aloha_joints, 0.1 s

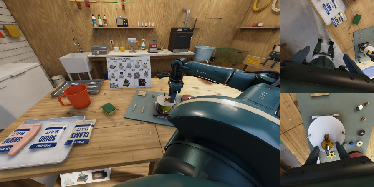R joints 84 110 -82 111 -87 92 -37, 261 -540 136, 0 1 -100, 62 -79 -1, 54. L joints 160 3 -121 63 -20 108 -130, 352 19 512, 0 0 -100, 0 -100 0, 110. Torso joints 448. Base. Head -47 35. Camera 89 -65 493, 55 -60 -57, -74 -68 0
[2.786, 0.059, -2.118, 1.097, -0.350, 1.883, -2.265, 1.00, 1.470, 1.925, -1.433, 1.940, -1.516, 1.601, -0.650, 0.49, 0.448, 0.000, 0.000, 0.000, -0.828, 0.609]

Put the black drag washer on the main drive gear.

[2.786, 0.059, -2.118, 1.096, -0.350, 1.883, -2.265, 1.00, 1.484, 1.907, -1.327, 1.914, -1.482, 1.717, -0.651, 0.49, 0.448, 0.000, 0.000, 0.000, -0.828, 0.609]
